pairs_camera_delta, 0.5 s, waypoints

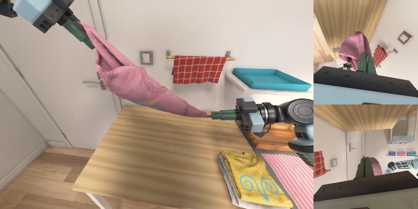R 216 41 415, -89 9 44, -25 72 -65, 1. L -178 -171 307, 45 42 79, 7 -90 44, 3. Base. Head 8 35. Camera 565, 0 -82 -57

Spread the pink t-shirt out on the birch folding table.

R: position x=-51 y=+40 z=+43 rotation rx=-3.8 ry=+2.3 rz=+4.4 grip=-1 | L: position x=+37 y=-36 z=-20 rotation rx=+6.7 ry=-7.3 rz=+1.4 grip=-2
